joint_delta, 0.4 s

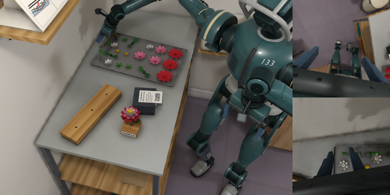R joints 56 108 -80 80 84 -39 -144, 295 -780 171, 34 -45 -83, -80 -60 0, 38. L joints 112 38 -77 104 -66 110 -108, 390 147 400, 0 0 -100, 0 -100 0, 110. Torso joints 423. Base. Camera 997 346 1197, -44 -47 -76, -73 68 0

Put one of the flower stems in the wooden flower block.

R479460444465499574521487 B500500500
